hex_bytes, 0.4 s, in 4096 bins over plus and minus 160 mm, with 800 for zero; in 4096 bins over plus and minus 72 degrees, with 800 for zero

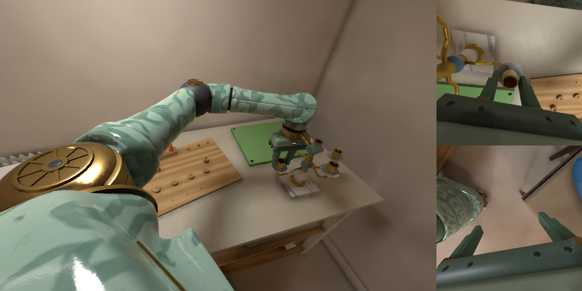R 441 618 -236, 0 100 0, 97 0 -25, 110. L 225 419 392, -1 100 -1, -99 -1 -13, 38. Base. Head 50 41. Camera 1390, 0 66 75, 100 0 0

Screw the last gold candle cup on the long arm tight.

8008008008008008000008067F77EE8007FF7FCA6C800800800800800
